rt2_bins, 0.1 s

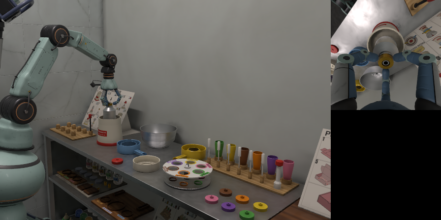R 486 73 222, 1 0 -100, 94 33 1, 37, tips 0 -27 133, 23 13 133, -23 13 133. Base. Camera -517 -1433 567, 68 71 -20, 72 -69 1

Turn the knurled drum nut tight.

0 128 128 128 128 128 163 188 128 128 128 128 128 128 128 128 128 128 128 128
